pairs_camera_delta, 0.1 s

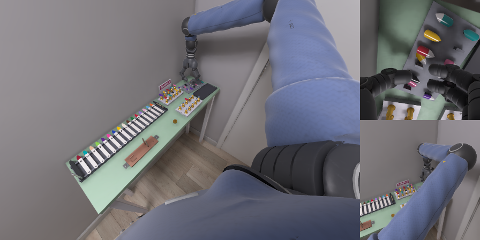R 72 -305 949, 0 71 71, 88 34 -33, 26, tips 0 -25 159, 15 23 160, -15 24 160. Base. Camera 571, 0 -64 -77

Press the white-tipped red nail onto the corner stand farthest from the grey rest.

position x=+2 y=-4 z=-2 rotation rx=+0.5 ry=+8.2 rz=+10.6 thumb thumb_x=+0 thumb_y=+0 thumb_z=+0 index index_x=+0 index_y=+0 index_z=+0 middle middle_x=+0 middle_y=+0 middle_z=+0 | base forward=+0 left=+0 turn_left=+0.0
